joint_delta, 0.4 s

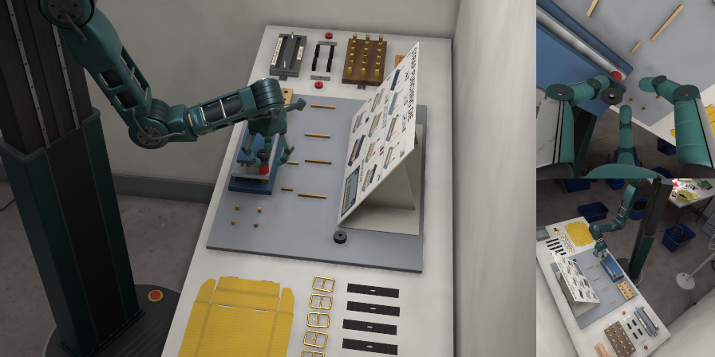R joints -41 14 98 42 -106 106, 318 297 130, 0 0 -100, 64 -77 0, 45, tips 0 -34 153, 25 15 152, -25 15 152. Torso joints 842. Base. Camera 1225 -785 1358, -47 56 -68, 77 63 -2

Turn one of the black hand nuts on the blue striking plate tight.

R502500500500499499495t500507498i500500500m500500500 B500500500
